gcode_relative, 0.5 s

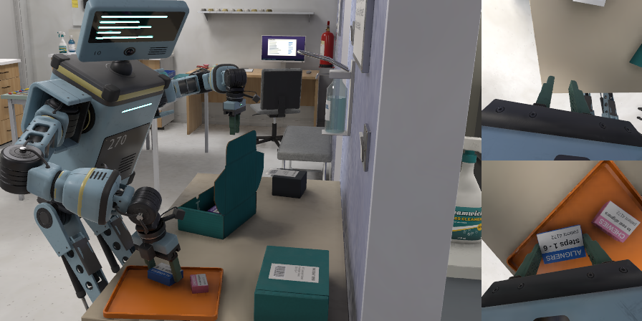R 499 -407 28, 5 29 -95, 98 -17 0, 74. L 335 400 214, -1 0 -100, 0 -100 0, 28. Base. Camera 1147 -1440 672, -38 88 -28, 92 39 1

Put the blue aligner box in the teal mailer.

T1 G91 G1 X-16.2 Y50.0 Z90.2 A-0.1 B-0.2 C-9.5 S72.0
